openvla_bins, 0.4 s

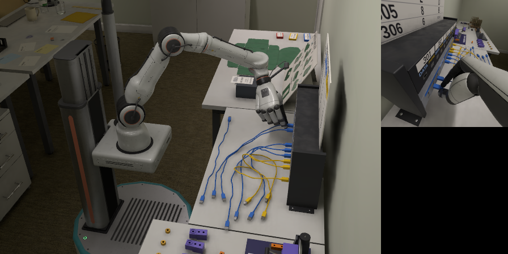R 412 -16 1910, 50 78 38, -24 54 -80, 0, tips 21 52 176, 23 81 178, 9 62 98, -14 58 88, -30 57 79. Base. Camera 1144, -3 -83 -55

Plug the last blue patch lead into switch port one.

128 128 128 128 128 128 10 128 128 128 128 128 128 128 128 131 128 128 130 128 128 129 128 128 128
